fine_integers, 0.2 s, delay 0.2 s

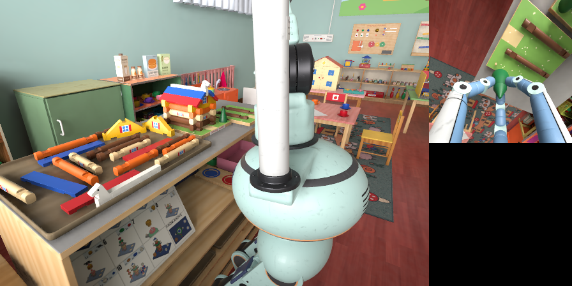R 258 -599 1005, 4 -1 -100, 100 -1 4, 22, tips 0 -20 147, 16 9 147, -16 9 147. Base. Camera -206 589 1197, 49 -78 -40, -84 -54 1
25787,-59922,100487,22166,21839,321,2165,0,-1962,14714,1597,911,14735,-1605,915,14689,0,0,0

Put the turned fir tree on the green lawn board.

25749,-60337,99565,22132,21759,234,680,0,-1275,14433,454,349,14175,-421,358,14091,7,8,4
